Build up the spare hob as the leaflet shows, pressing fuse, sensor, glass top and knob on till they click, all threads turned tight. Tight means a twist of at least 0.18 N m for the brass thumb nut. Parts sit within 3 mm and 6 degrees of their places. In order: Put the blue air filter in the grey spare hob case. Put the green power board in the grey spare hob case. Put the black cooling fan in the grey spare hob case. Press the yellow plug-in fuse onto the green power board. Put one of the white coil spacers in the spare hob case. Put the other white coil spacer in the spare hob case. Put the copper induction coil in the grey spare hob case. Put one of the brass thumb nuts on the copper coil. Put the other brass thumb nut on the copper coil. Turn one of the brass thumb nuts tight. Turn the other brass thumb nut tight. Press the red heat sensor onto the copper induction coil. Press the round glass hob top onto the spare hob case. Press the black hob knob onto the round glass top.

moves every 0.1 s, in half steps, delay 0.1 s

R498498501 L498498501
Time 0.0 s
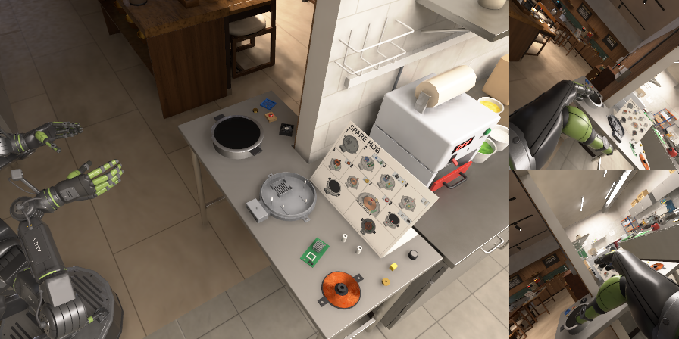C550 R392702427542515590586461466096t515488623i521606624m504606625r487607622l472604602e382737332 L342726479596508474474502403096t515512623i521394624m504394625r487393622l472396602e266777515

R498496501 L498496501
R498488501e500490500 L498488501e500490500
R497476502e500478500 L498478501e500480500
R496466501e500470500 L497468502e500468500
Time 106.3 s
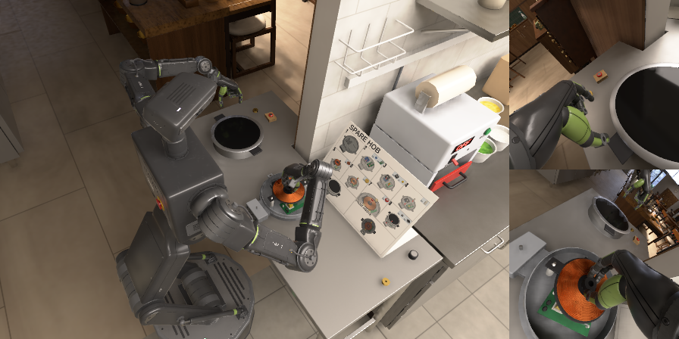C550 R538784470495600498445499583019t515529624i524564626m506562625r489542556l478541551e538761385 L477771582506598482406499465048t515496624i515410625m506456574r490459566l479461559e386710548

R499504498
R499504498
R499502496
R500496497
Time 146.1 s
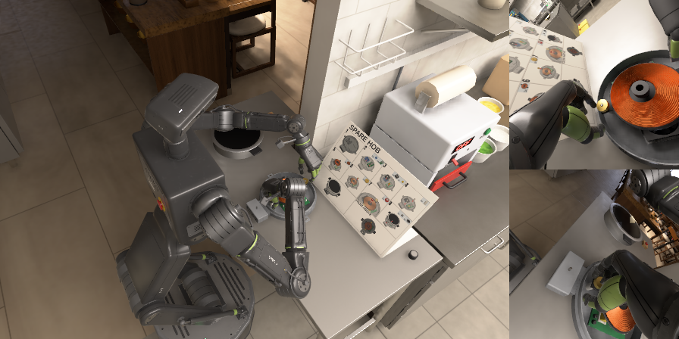C550 R518786452501600500449500586021t515521624i515571625m506543574r490540566l478539560e531765364 L555784488500600500434500575022t515479624i515428625m507456574r490459566l479461559e470747528

R518498521 L483498478
R521498522 L482500473
R525498514 L477500480i502506499
R528498504i498494500 L470500487i502509499
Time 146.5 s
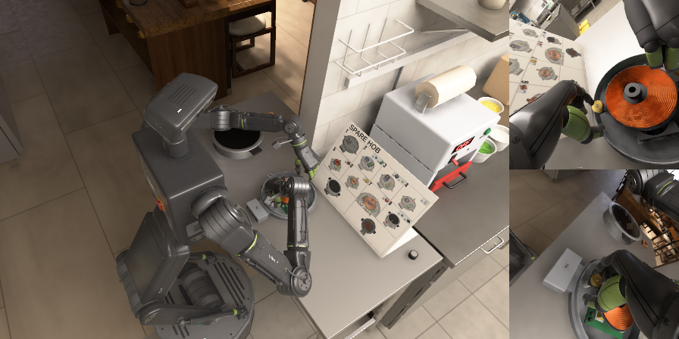C550 R521786456500600500448500586025t515521624i516578626m506543574r490540566l478539560e532765368 L552784485501600500434500575025t515479624i513421626m507456574r490459566l479461559e468749529

R531498502i499491499 L466500491i502511499
R528498504i500489499 L468500491i502513499
R504498515i501489499 L495498486i502512499
R480498527i500489499 L524498479i501506499
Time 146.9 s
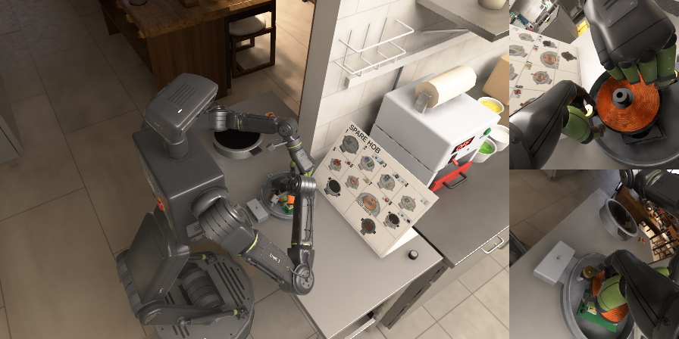C550 R526786457500600500448500586024t515521624i515576626m506543574r490540566l478539560e533764370 L547784482500600500434500575021t515479624i516430625m507456574r490459566l479461559e466750530

R458498511i499492499 L549500499i499498500
R446500481i500499500 L550500527i499495501
R462500459i500504500e481508462 L525496544e511480504
R489498456i500504500e488498457 L496494541
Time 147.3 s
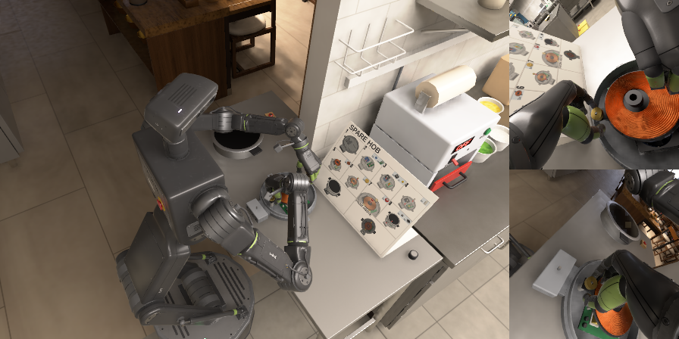C550 R518786457500600500449500586020t515521624i515568625m506543574r490540566l478539560e531766368 L556785484499600500434500576021t515479624i515429625m507456574r490459566l479461559e472747527

R509496478 L479496518
R518498507 L478498491
R518498521 L482500479
R521498522 L482500473
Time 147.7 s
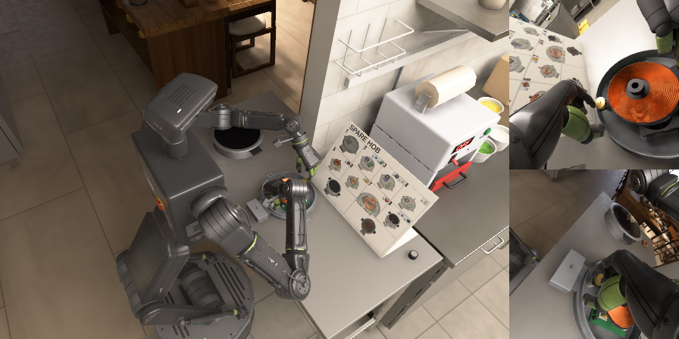C550 R519786453500600500448500586022t515521624i516572625m506543575r490540566l478539560e531766366 L554784488501600500434500575023t515479624i514425626m507456574r490459566l479461559e469747529

R526498515 L476502478
R528498504 L471500484i502509499
R530498500i500492500 L466500491i503511499
R528498501i500490499 L468500491i502513498
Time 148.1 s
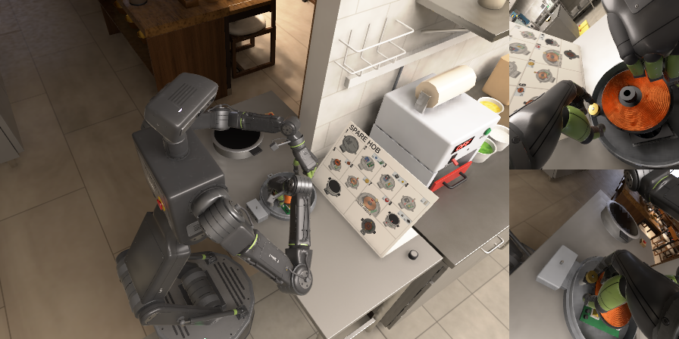C550 R525786456500600500449500586025t515521624i514579626m506543574r490540566l478539560e533765368 L550784483500600500434500575026t515479624i514420626m507456574r490459566l479461559e466749530

R505498516i501489499 L494500485i502512498
R480498527i500489499 L526498478i500504499
R458498511i500492499 L550498500i499497501
R446500481i499500500 L552498529
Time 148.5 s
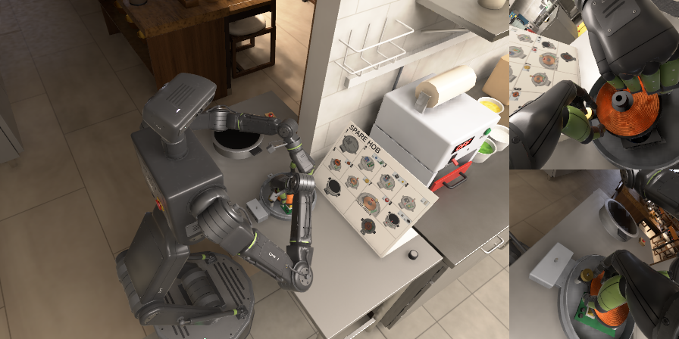C550 R524786460500600500449500586020t515521624i515568625m506543574r490540566l478539560e532765372 L551784480500600500435500576020t515479624i516432624m507456574r490459566l479461559e470748527

R462500459i500504500 L525496544i499497501
R488498454i500504500 L496496541
R509496478 L479498518i500499500
R518498507 L476498491
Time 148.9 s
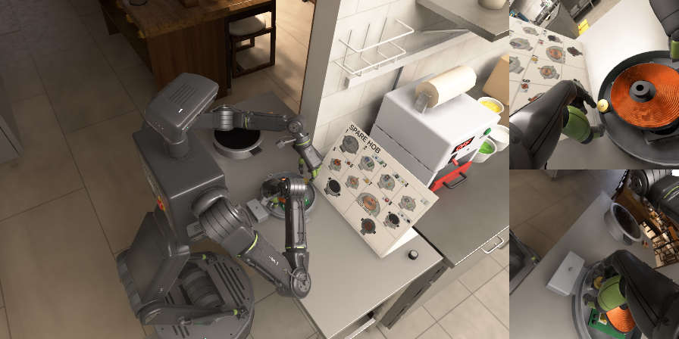C550 R518786452501600500449500586021t515521624i515572625m506543575r490540566l478539560e531765364 L555784488500600500434500575022t515479624i515428625m507456574r490459566l479461559e470747528

R518498521 L482500479
R520498523 L482500473
R526498515i498498500 L478500477i502505500
R528498504i498494500 L469500486i502509499
